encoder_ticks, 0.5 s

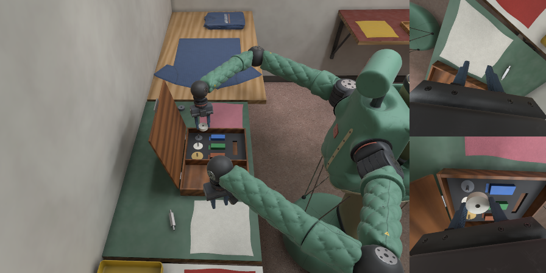R joints 92 43 -85 100 -79 88 -49, 790 -152 108, -6 19 -98, -96 -28 0, 49. L joints 132 61 -124 111 -71 87 -26, 695 378 201, 0 0 -100, 94 34 0, 38. Torso joints 499. Base. Camera 690 1014 1189, 6 -71 -70, -100 -5 -3
3097,2540,1077,3183,1148,3053,1490,49,3549,2739,640,3311,1241,3034,1748,38,499,0,0,2048

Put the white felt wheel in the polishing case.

3072,2467,1070,3133,1122,3026,1512,39,3551,2739,641,3313,1241,3034,1750,38,499,0,0,2047
